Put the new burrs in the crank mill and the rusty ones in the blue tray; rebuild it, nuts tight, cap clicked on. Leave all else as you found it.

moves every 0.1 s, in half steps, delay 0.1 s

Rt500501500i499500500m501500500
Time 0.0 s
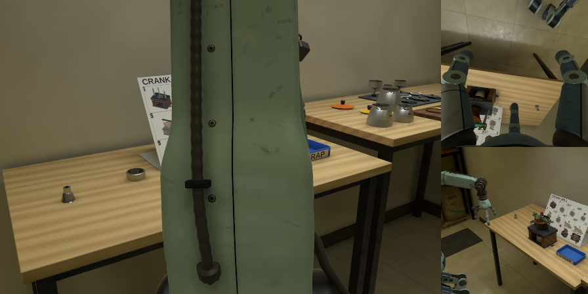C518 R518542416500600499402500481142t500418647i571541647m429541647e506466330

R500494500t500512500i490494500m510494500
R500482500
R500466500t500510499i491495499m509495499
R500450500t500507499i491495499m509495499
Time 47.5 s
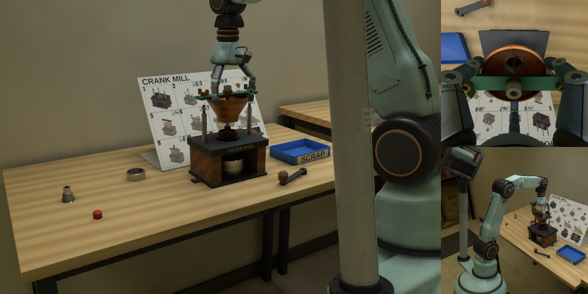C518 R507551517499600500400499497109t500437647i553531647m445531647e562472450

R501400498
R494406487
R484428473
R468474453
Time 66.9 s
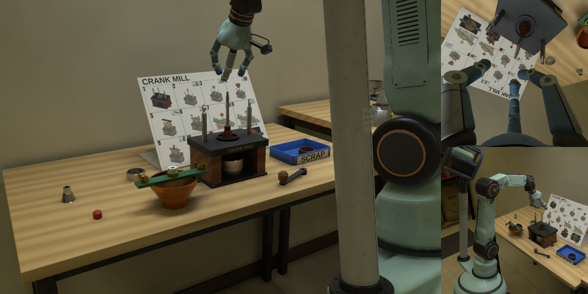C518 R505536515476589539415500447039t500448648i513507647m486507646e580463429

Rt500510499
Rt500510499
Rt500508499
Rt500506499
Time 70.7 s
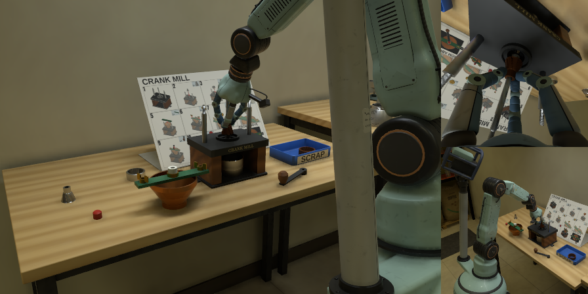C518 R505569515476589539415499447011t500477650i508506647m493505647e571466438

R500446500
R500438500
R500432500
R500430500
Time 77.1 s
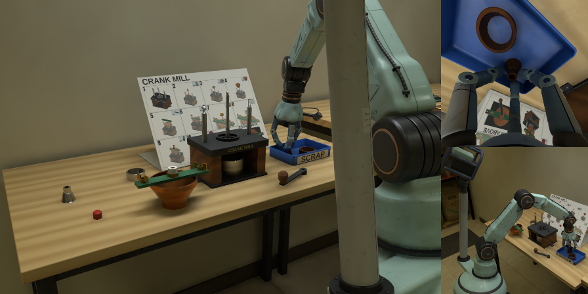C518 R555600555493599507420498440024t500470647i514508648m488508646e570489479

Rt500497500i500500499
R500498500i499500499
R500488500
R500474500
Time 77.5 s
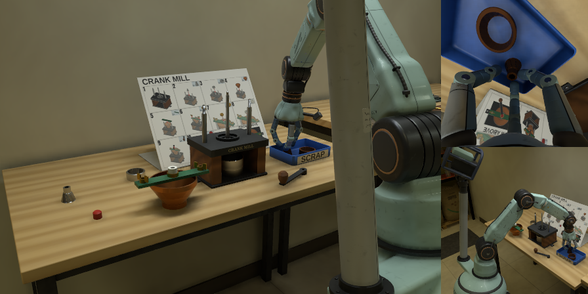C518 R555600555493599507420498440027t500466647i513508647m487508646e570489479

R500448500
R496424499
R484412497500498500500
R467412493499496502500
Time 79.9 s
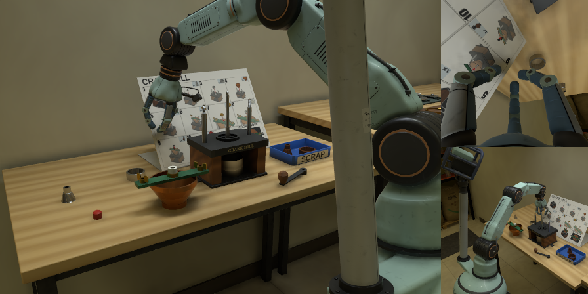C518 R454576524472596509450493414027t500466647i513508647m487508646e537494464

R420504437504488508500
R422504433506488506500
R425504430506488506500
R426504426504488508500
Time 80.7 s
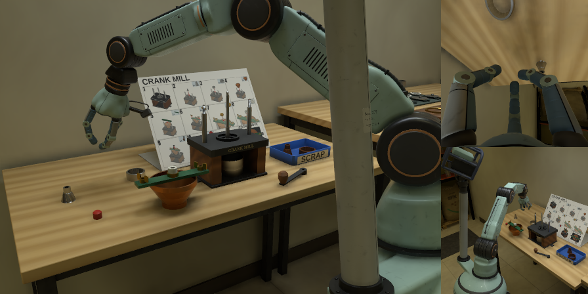C518 R421578493462592510467497406027t500466647i513508647m487508646e523499453

R442508417504490506500
R445516420506490506500
R455536434504490506500
R469554455502494505500
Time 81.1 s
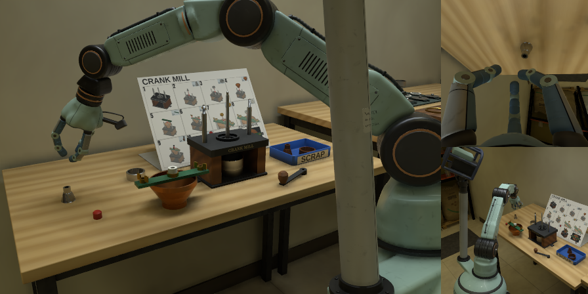C518 R409581475457590511475500403027t500466647i513508647m487508646e517502445

R484550478501496503500
R496536492
R501516498
R500506500
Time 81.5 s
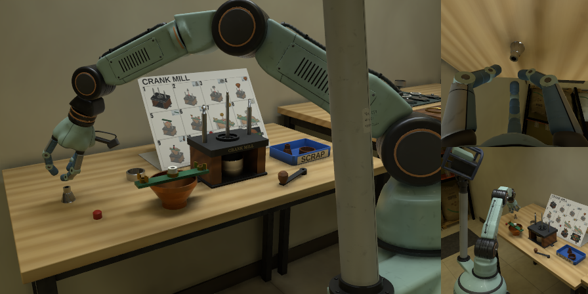C518 R406590471456589510477500403027t500466647i513508647m487508646e513506443

hold
hold
R500502500500506500500
R500504500500510500500
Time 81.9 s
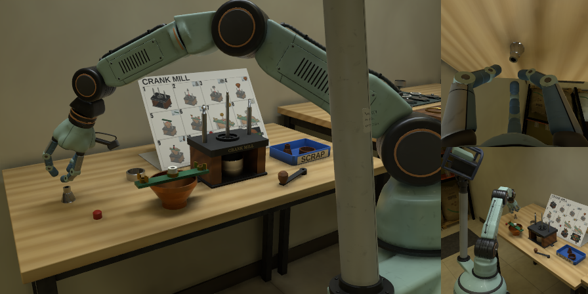C518 R406591471456589511477500403027t500466647i513508647m487508646e513506443

R497510501500518500500
R497514501498528499500
R497518501498534499500
R497520503500536500500
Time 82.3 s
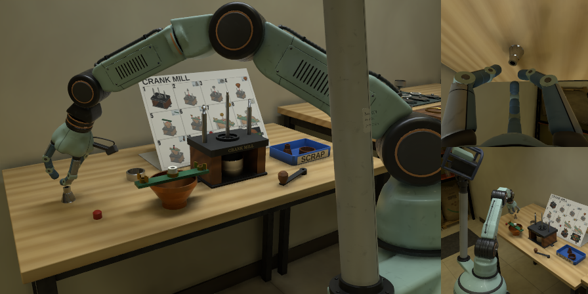C518 R405593471458589517461499408027t500466647i513508647m487508646e512507442

R497526501502528501500
R498530499502516501500
R500528500
R500524500500502500500
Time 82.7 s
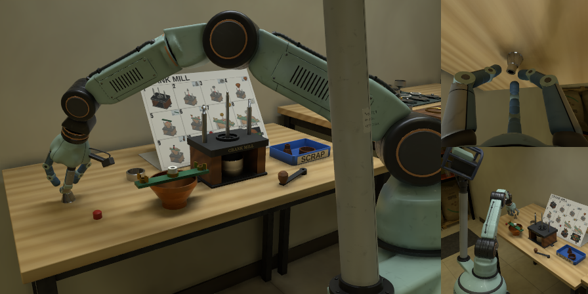C518 R405599472462589525445500416027t500466647i513508647m487508646e509511440

R499512502
hold
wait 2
Rt500503501i498498500m503498500
hold
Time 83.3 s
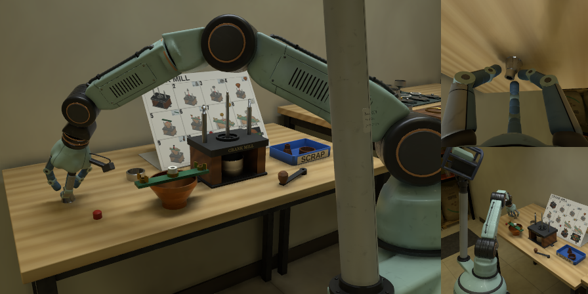C518 R405601472462589525445500416027t500466647i513508647m487508646e508513440

Rt500503501i498498500
Rt500503501i497499500m503498500
Rt500503501i497499500m503498500
Rt500503501i497498499m503498499
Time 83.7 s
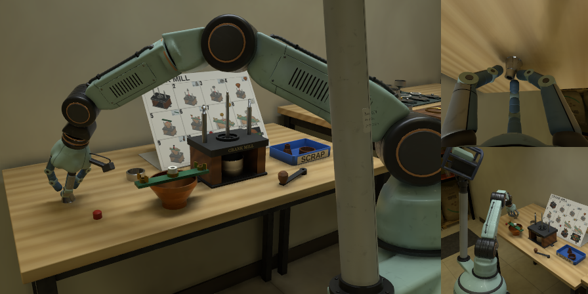C518 R405601472462589525445500416020t500469648i511506647m490506647e508513440

Rt500503501i496498499m504498499
Rt500504501i496498499m504498499
Rt500505500
Rt500506499i498499499m502499499
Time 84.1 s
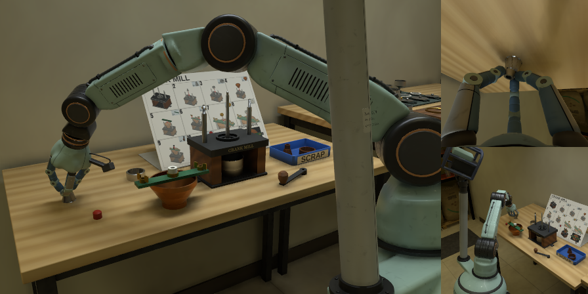C518 R405601472462589525445500416013t500473649i507504646m493504646e508513440

Rt500508498
Rt500509498m501499499
Rt500509497i498498499
Rt500510496i496495497m502498498
R500490500t500511496i496494497m503496497
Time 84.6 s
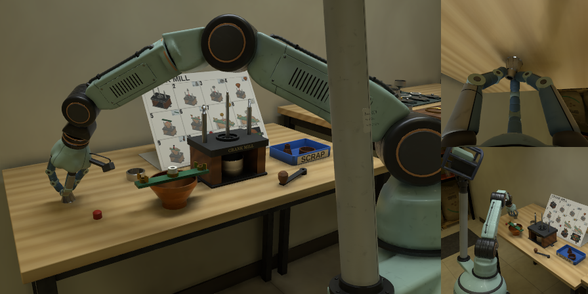C518 R405601472462589525445500416011t500477649i507506647m493505647e508513440

R502474501i497493497m504494497
R504450501m503493497
R511428504i497494497
R526416509500504500500
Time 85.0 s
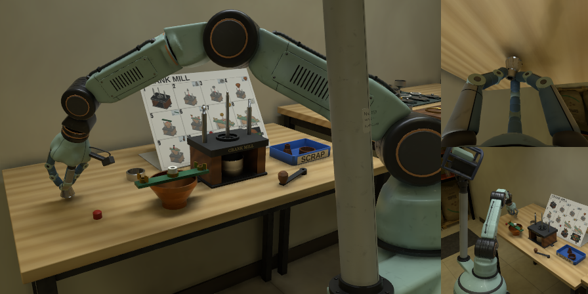C518 R405596472462589525445500416010t500478649i507506647m493506646e510510440

R541414516
R557422526498506499500
R569434532499508497500
R581444534501510498500
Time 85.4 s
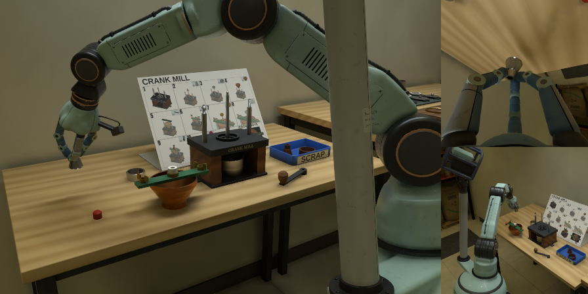C518 R414578476462589526443499418010t500478649i507506646m493505646e519497441

R585454536500510500500
R586456538498508499500
R584458537499508497500
R586456538501510498500
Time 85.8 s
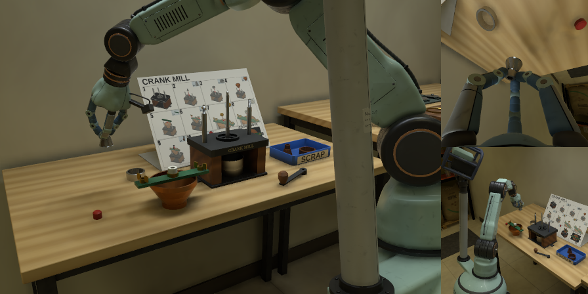C518 R432567484464589528437499422010t500478649i507506646m493505646e534484442

R588456539501510498500
R586456538501510498500
R586456538501510498500
R586456538499510497500
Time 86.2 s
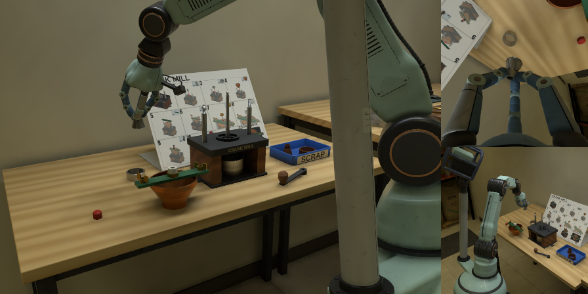C518 R451557492466589531432500427010t500478649i507506646m493505646e549474442

R586456538498510499500
R584456537500510500500
R585458536501510498500
R585458536501510498500
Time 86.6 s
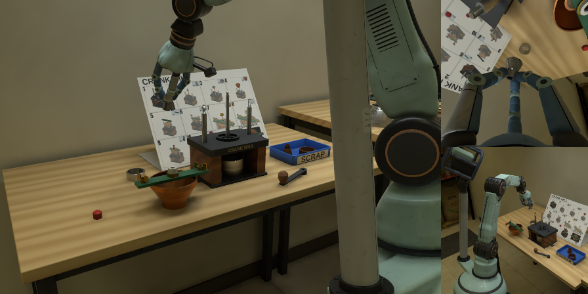C518 R470547501468589533427499432010t500478649i507506646m493505646e563468439

R586456538501510498500
R584458537501508498500
R584458537501508498500
R579466536500510500500
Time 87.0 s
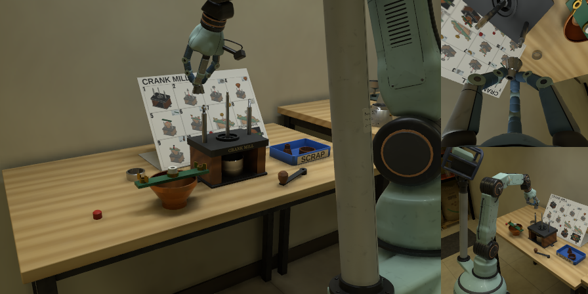C518 R489538509471589535422499437010t500478649i507506646m493505646e574464434

R570478530502508501500
R542500519503504499500
R518514508501502498500
R504514501
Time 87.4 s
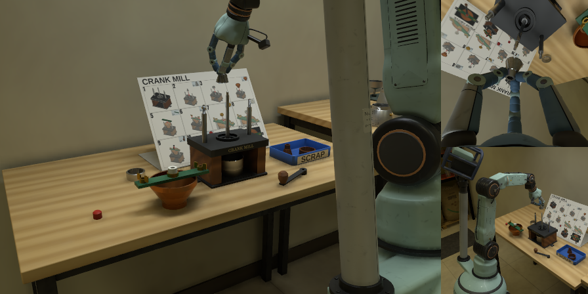C518 R503533515472589537419499441010t500478649i507506646m493505646e579463429

R500506500
hold
hold
R504506499498500499500
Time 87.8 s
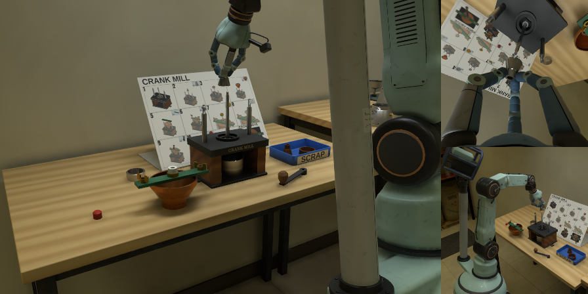C518 R504535516473589537419500441010t500478649i507506646m493505646e579463430

R509512499494496498500
R509518499494496498500
R508522501494496498500
R504522499
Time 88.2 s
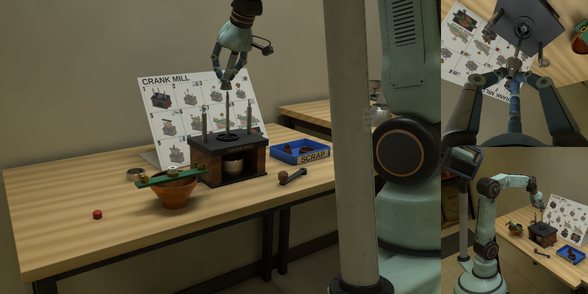C518 R505539516473590533420499440010t500478649i507506646m493505646e578463430

R502522501
R500526500
R500532500
R500546500
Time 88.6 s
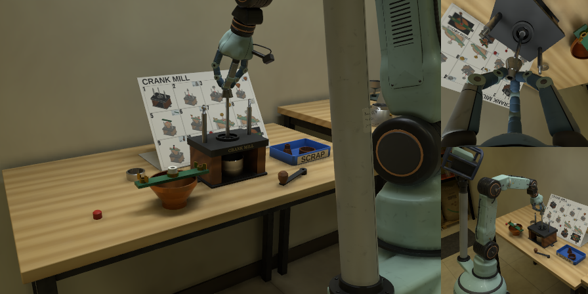C518 R506544515474591532421498439010t500478649i507506646m493505646e577463431

R500560500
R500568500501500503500
R500566500
R500556500
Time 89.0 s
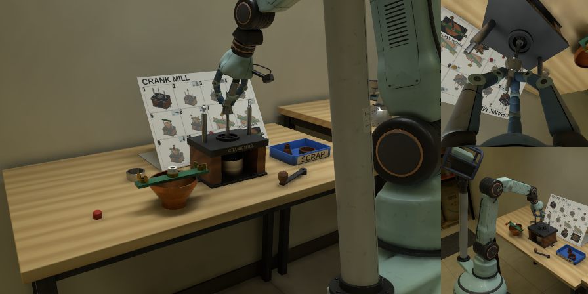C518 R506557515473591532421498439010t500478649i507506646m493505646e575464434

R497544501
R497532501
R498526499
R497528501
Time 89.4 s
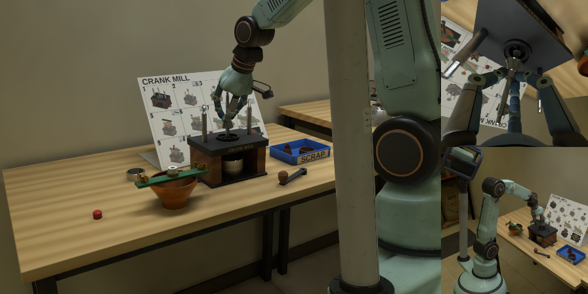C518 R506566515473591533421498439011t500478649i508506646m493505646e572465437

R497532501
R499530502
R497524501
R497514501
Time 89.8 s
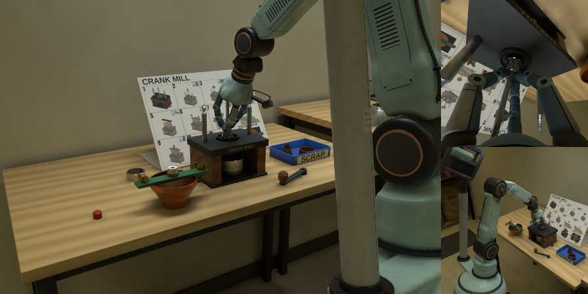C518 R506572515473591533421498439011t500478649i508506646m493505646e570466440

hold
hold
Rt500497499i503501500m497501500
Rt500496499
Rt500491502
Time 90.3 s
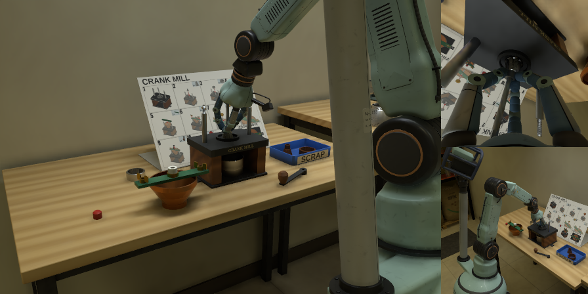C518 R506574515473591533421498439011t500477649i508506646m493505646e570467440

Rt500491502i502502500m497501500
R500500500t500491502i503502500
Rt500491501m497502500
Rt500491501m497501501
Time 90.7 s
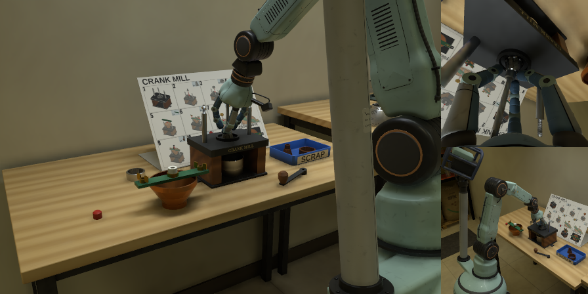C518 R506574515473590533421498439023t500467651i511508646m490507646e569467440

Rt500491501i501500501
Rt500491500
Rt500491500
Rt500491500i500499500
